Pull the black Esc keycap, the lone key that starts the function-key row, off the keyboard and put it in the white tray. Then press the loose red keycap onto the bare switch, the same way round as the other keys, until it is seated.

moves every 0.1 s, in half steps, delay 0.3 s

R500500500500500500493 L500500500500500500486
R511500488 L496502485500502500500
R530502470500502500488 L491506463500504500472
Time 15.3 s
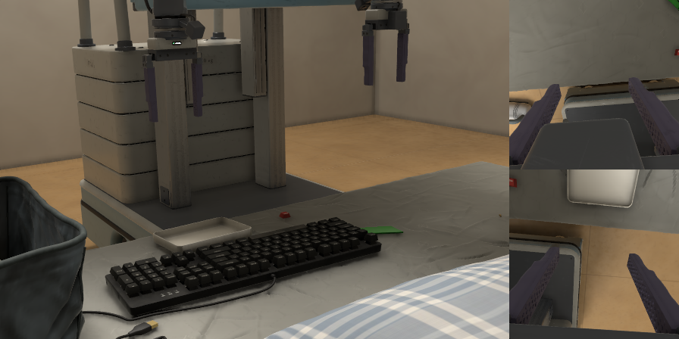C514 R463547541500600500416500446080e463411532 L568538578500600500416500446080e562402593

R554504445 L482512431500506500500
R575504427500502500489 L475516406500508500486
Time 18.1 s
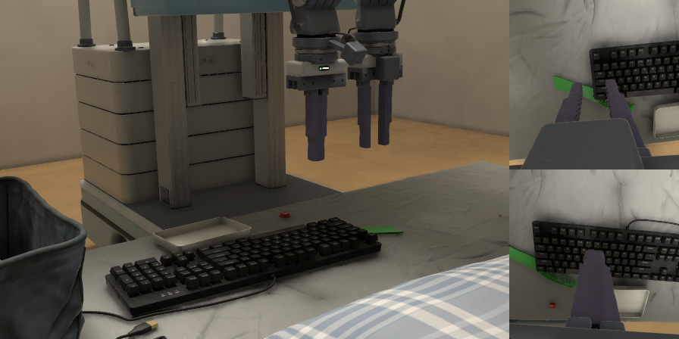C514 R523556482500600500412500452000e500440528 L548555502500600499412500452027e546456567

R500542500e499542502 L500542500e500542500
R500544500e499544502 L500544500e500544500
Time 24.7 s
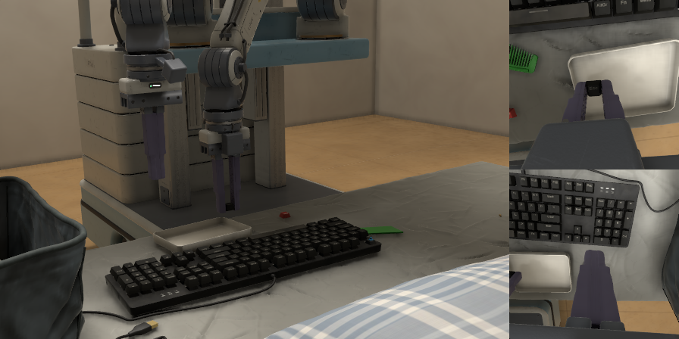C514 R461558476500600500412500452000e464446530 L485587521501600500412501452017e510478574

L499524502
hold
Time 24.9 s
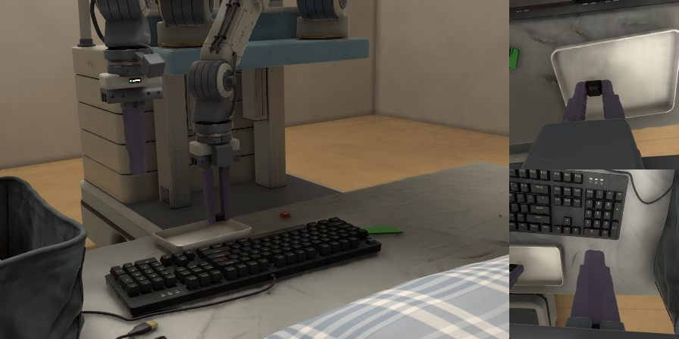C514 R456556476501600500412501452000e460444531 L482593522501600500412501452017e507483575

hold
hold
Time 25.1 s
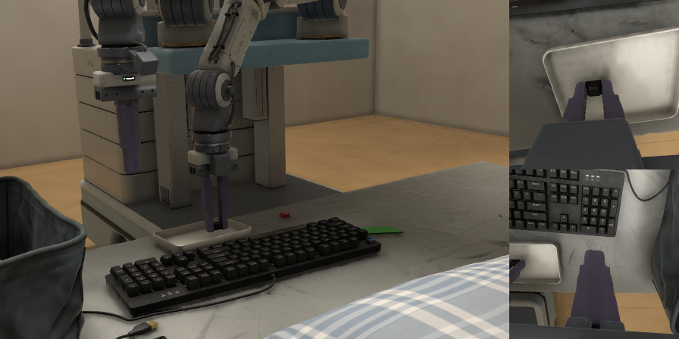C514 R454556476501600500412500452000e459444532 L481596522501600499412500452017e506487575

hold
L500500500
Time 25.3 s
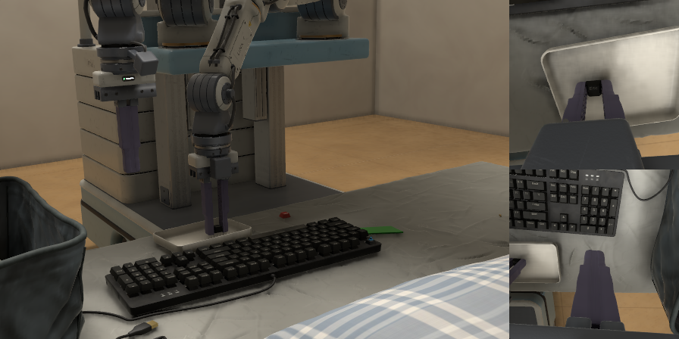C514 R454556476500600500412500452000e459444532 L481597522501600499412500452017e506488575

hold
R501500498
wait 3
L500502500
L500504500500500500515
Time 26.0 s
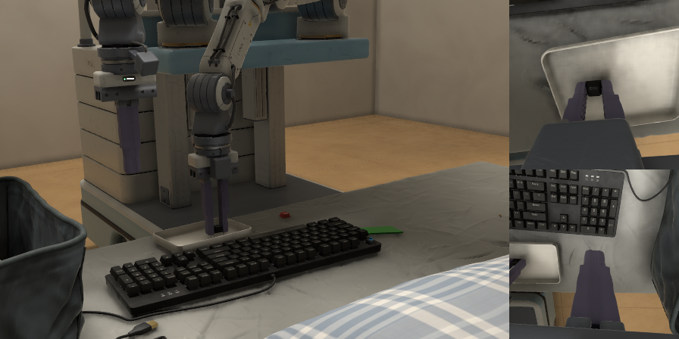C514 R454556476500600500412500452000e459444532 L481597522501600499412500452017e506488575

hold
hold
hold
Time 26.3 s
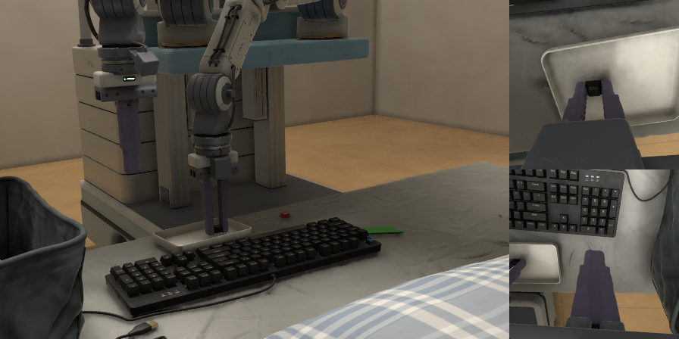C514 R454556476500600500412500452000e459444532 L481597522501600499412500452017e506488575

L500498500
L500478500
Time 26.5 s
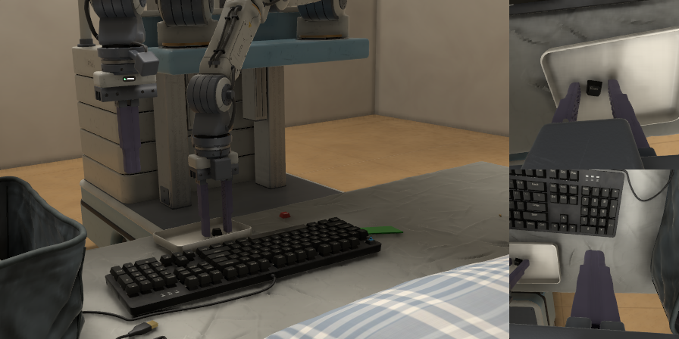C514 R454556476500600500412500452000e459444532 L481598522501600499412500452032e506489575

L502454501
L512434511
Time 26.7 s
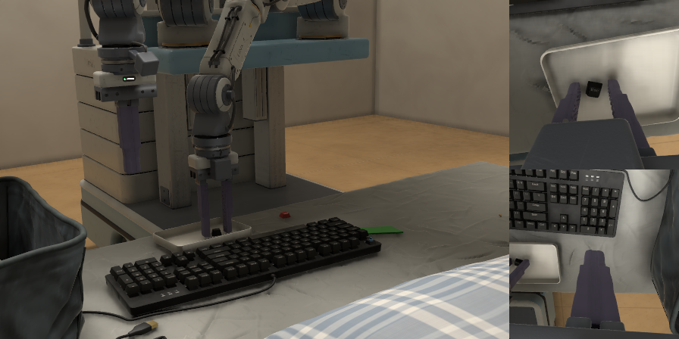C514 R454556476500600500412500452000e459444532 L481598522501600499412500452032e506489575

L526430525
L549448547
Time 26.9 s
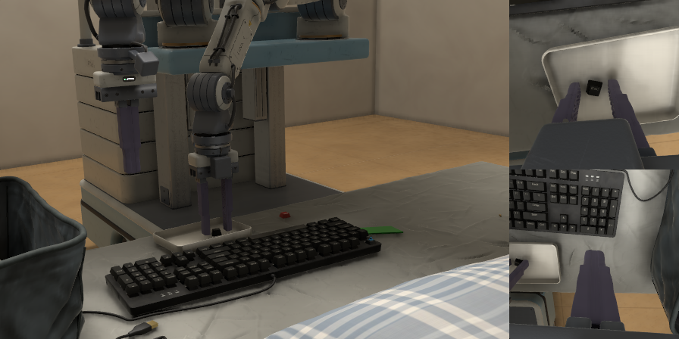C514 R454556476500600500412500452000e459444532 L481596522501600499412500452032e506488575

L569472567
L583492580
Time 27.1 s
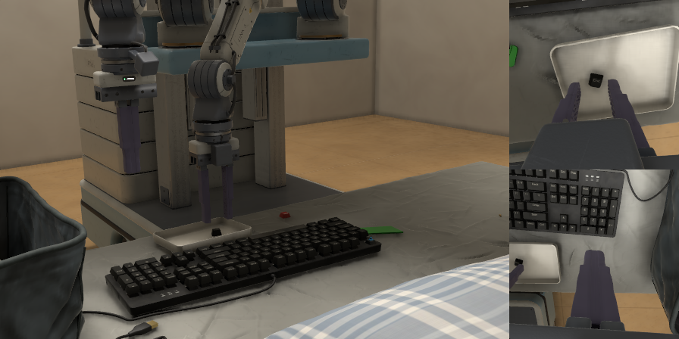C514 R454556476500600500412500452000e459444532 L482590523501600499412500452032e507482575

L586498585
L588500586
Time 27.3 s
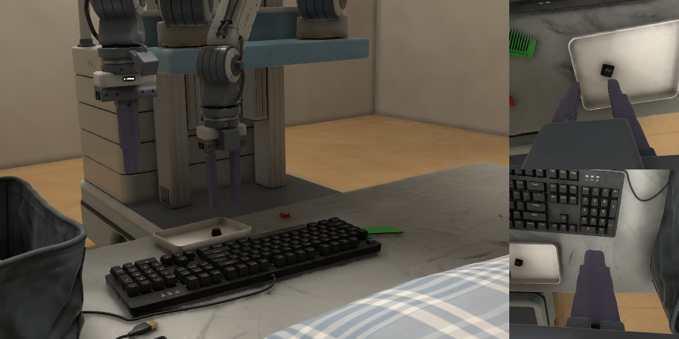C514 R454556476500600500412500452000e459444532 L487585527500600499412500452032e508473576

L586504585
L578518576
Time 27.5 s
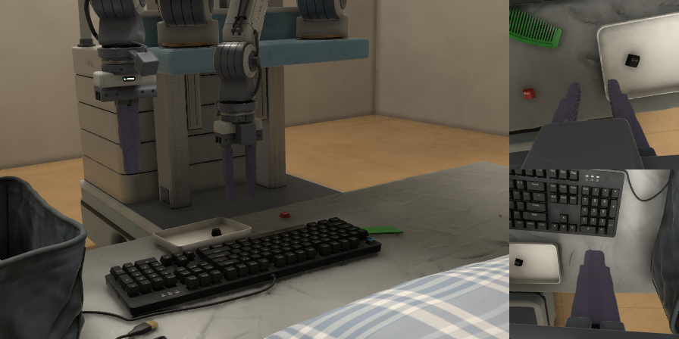C514 R454556476500600500412500452000e459444532 L494585534500600499412500452032e511465577

L566536565
L548546546
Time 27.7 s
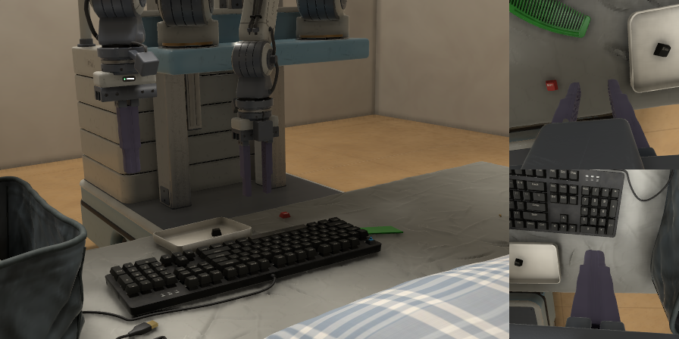C514 R454556476500600500412500452000e459444532 L502585542500600499412500452032e515459578

L528546529
L512532514500500500500
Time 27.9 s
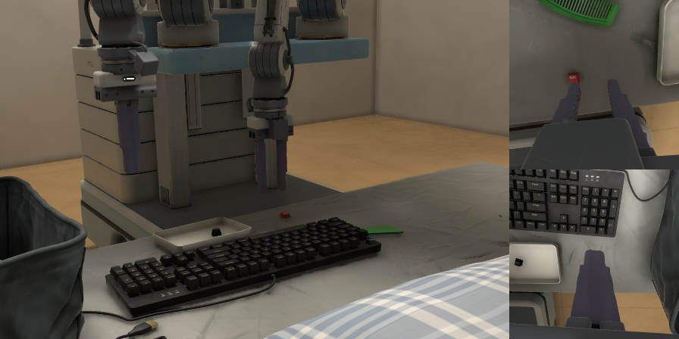C514 R454556476500600500412500452000e459444532 L509586549500600499412500452032e518456579

hold
hold
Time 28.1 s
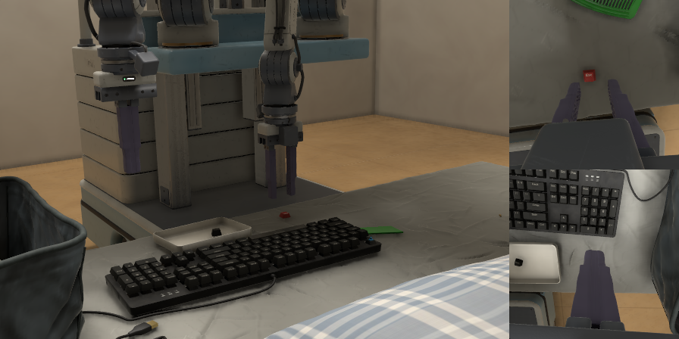C514 R454556476500600500412500452000e459444532 L513591553500600499412500452032e520457577

hold
L500500500
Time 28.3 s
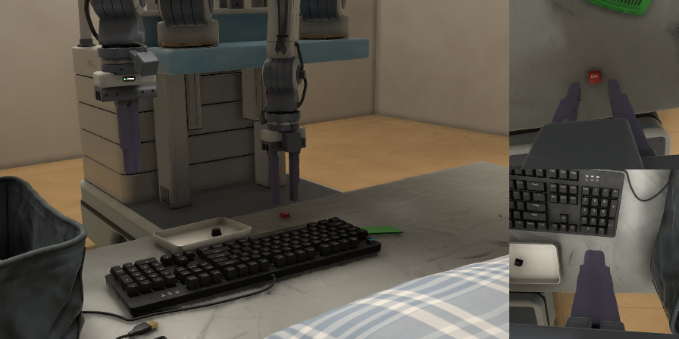C514 R454556476500600500412500452000e459444532 L514593554500600499412500452032e520460576

L500502500
L500512497500498500500
L498524496500496500497
L499530494
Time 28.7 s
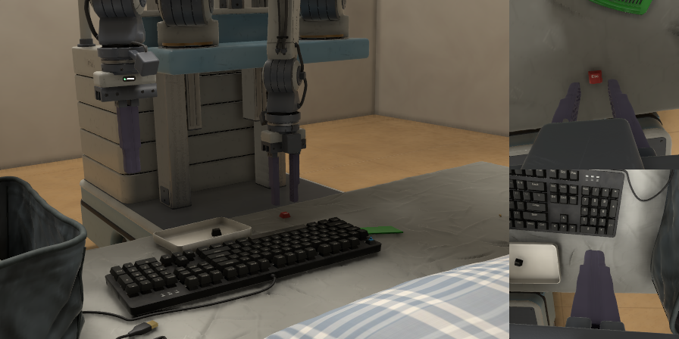C514 R454556476500600500412500452000e459444532 L514594554500600499412500452032e520460576

L500528497500498500497
L500526500
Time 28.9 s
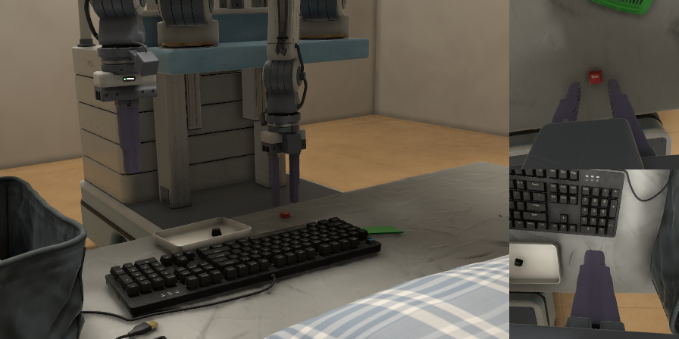C514 R454556476500600500412500452000e459444532 L514594554500600499412500452032e520461576

L500522500
L500516500
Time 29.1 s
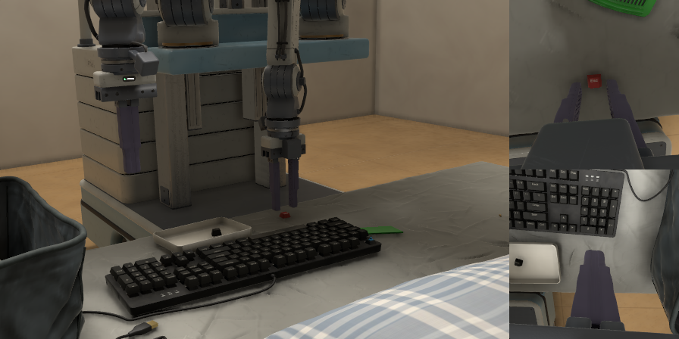C514 R454556476500600500412500452000e459444532 L514597553500600499413500451029e520463575

hold
hold
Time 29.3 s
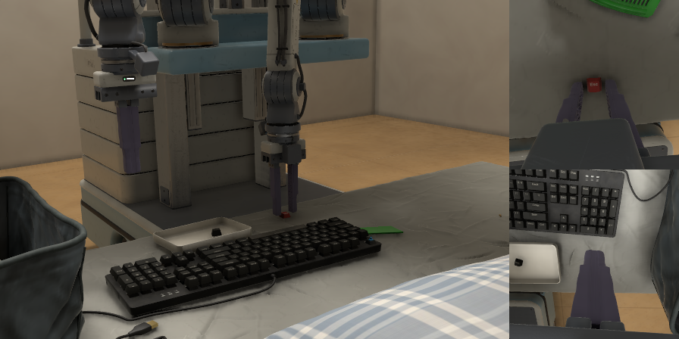C514 R454556476500600500412500452000e459444532 L514599553500600499413500450026e520465574

hold
L500506500500500500474
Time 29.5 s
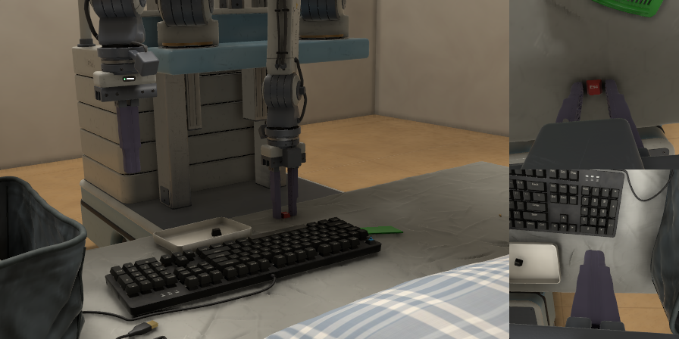C514 R454556476500600500412500452000e459444532 L514601553501600499413500450026e520466574

hold
hold
L502500501
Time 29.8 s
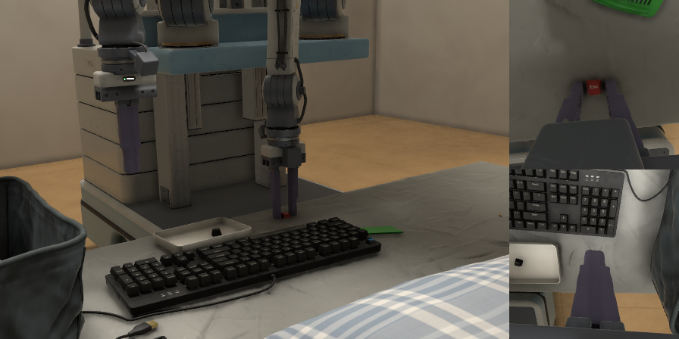C514 R454556476500600500412500452000e459444532 L514601553501600499413500450026e520467574

hold
hold
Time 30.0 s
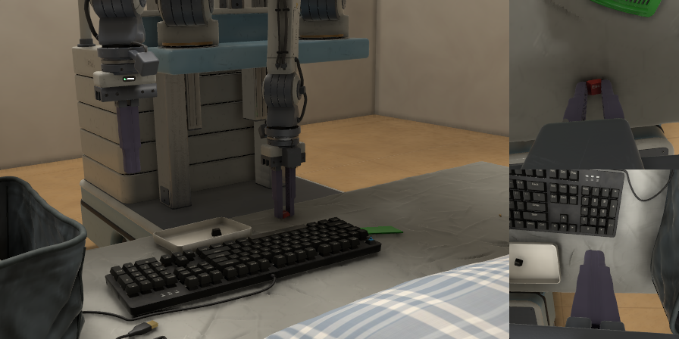C514 R454556476500600500412500452000e459444532 L513600553500600499413500450016e520466574

L502500501500500500510
R500500500
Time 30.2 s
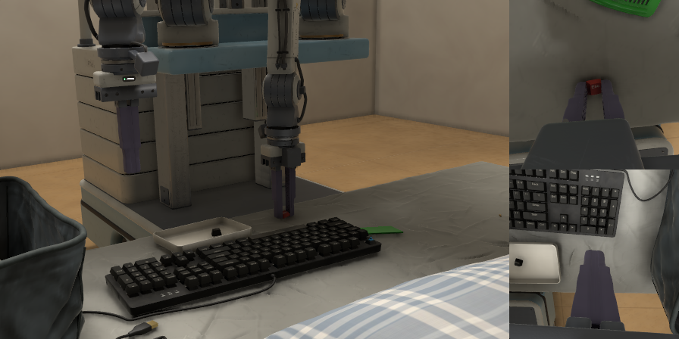C514 R454556476500600500412500452000e459444532 L513600553500600499413500450016e520466574

hold
hold
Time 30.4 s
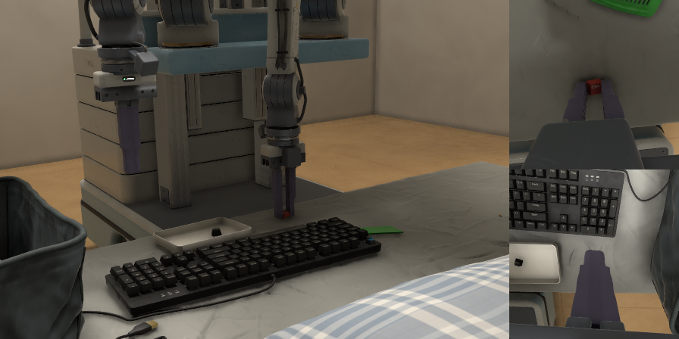C514 R454556476500600500412500452000e459444532 L514600553500600499413500450016e520466574

L501500498
hold
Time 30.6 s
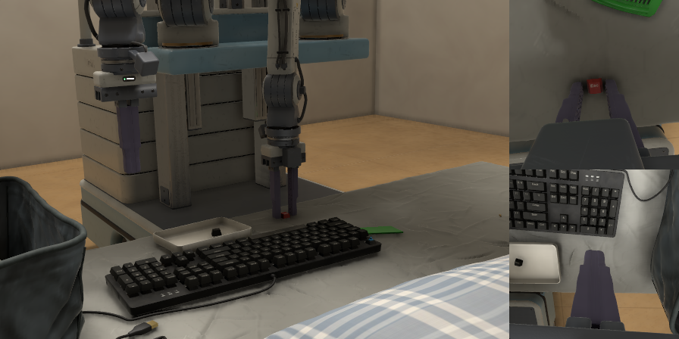C514 R454556476500600500412500452000e459444532 L514600553500600499413500450026e520466574

hold
hold
L500500500500498500496
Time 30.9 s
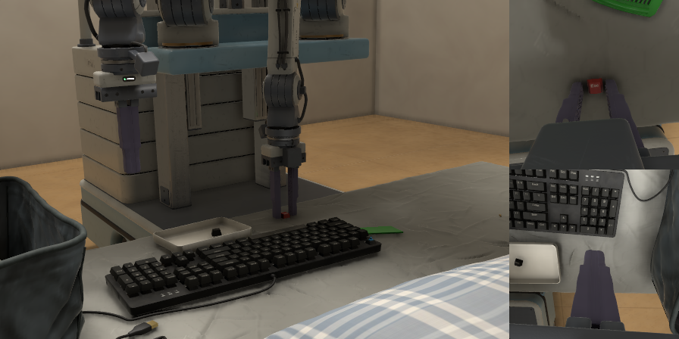C514 R454556476500600500412500452000e459444532 L514600553500600499413500450026e520466574

L500500497500496500500
hold
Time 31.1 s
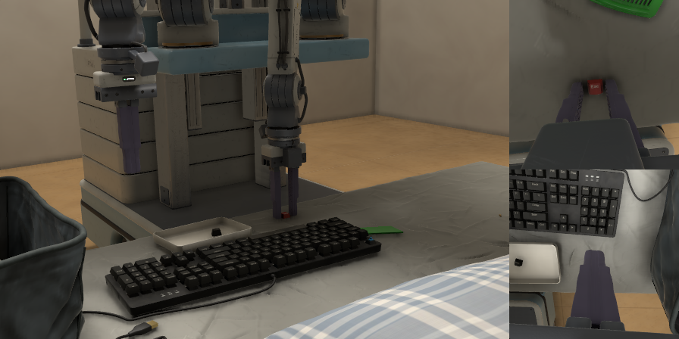C514 R454556476500600500412500452000e459444532 L514600553500600499413500450026e520466574

L498502499
L500504500500498500500
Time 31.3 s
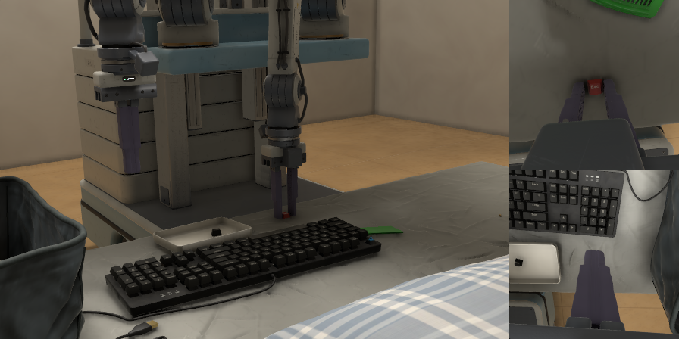C514 R454556476500600500412500452000e459444532 L514600553500600499413500450022e520466574

hold
hold
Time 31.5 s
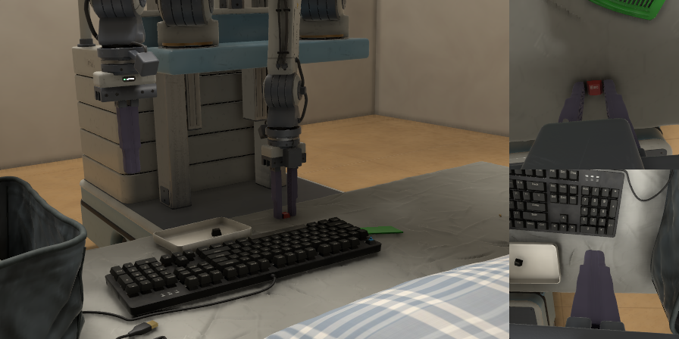C514 R454556476500600500412500452000e459444532 L514600553500600499414500449022e520466574

hold
L500504500500500500495
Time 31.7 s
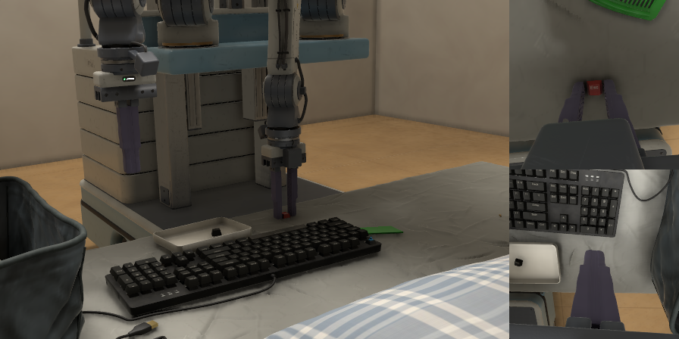C514 R454556476500600500412500452000e459444532 L514601553500600499414500448022e520467574

hold
L498504499500500500495
hold
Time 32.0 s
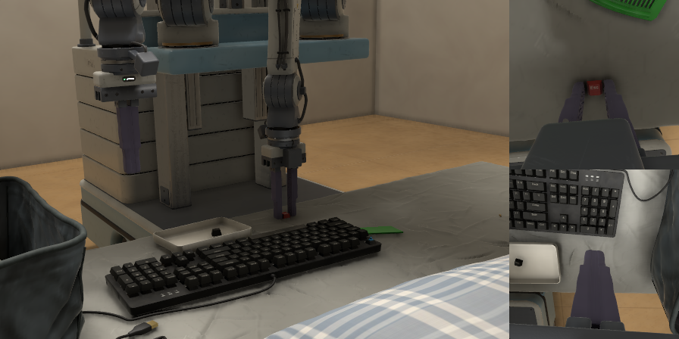C514 R454556476500600500412500452000e459444532 L514601553500600500414500448022e520467574

L498504499500500500495
hold
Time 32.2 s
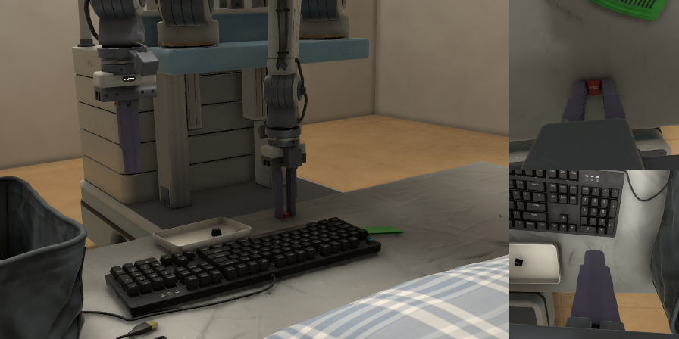C514 R454556476500600500412500452000e459444532 L514601553500600500414500448018e520467574

hold
L500502500498500499490
hold
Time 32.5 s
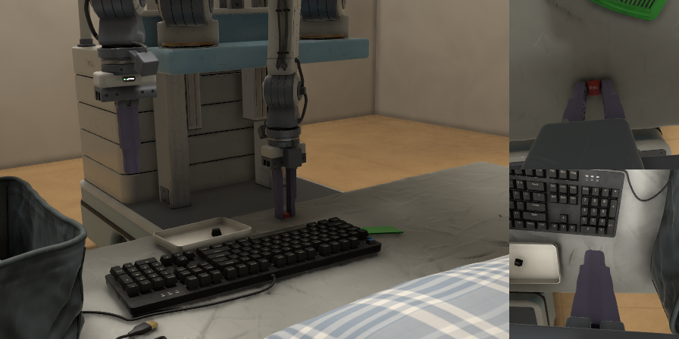C514 R454556476500600500412500452000e459444532 L514601553500600500414500448017e520467574

hold
hold
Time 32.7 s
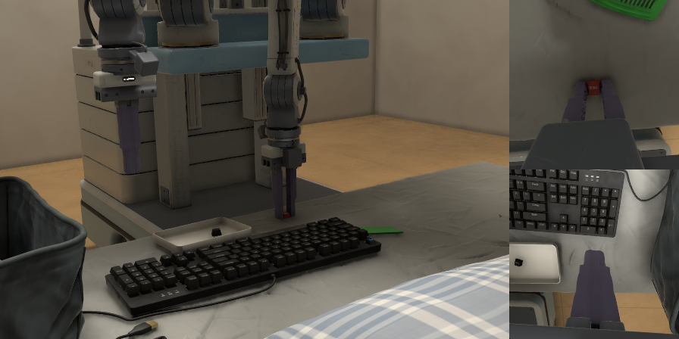C514 R454556476500600500412500452000e459444532 L514601553500600500414500448017e520467574

hold
L502476497
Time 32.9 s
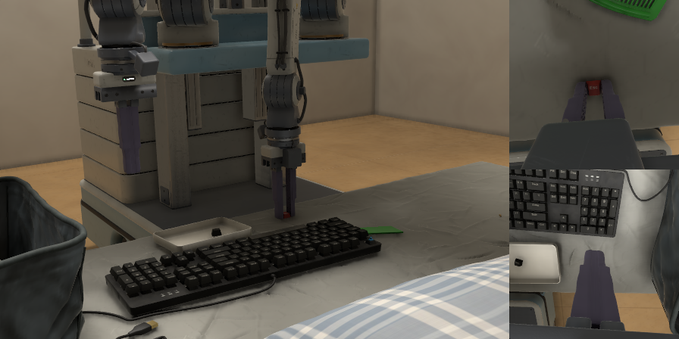C514 R454556476500600500412500452000e459444532 L514601553501600499414500448017e520467574

L504448491
L513418480
L523410467
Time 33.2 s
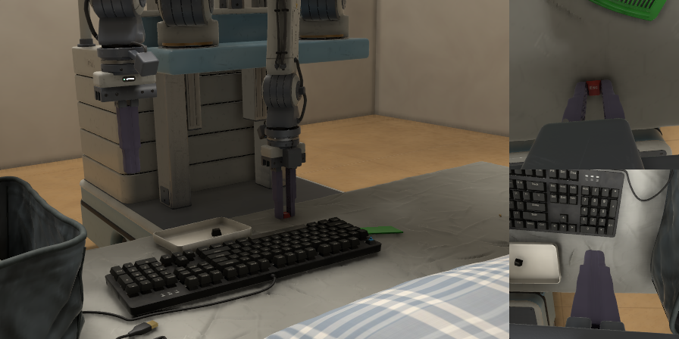C514 R454556476500600500412500452000e459444532 L514601553501600499414500448017e520467574

L541428439
L558456413500502500500
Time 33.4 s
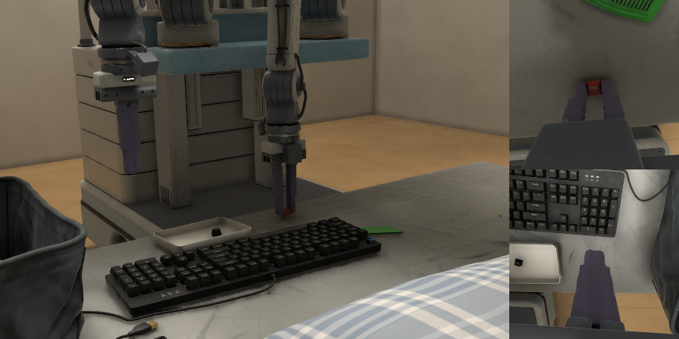C514 R454556476500600500412500452000e459444532 L514597552501600499414500448017e520463575

L570482397
L574494393500504500500
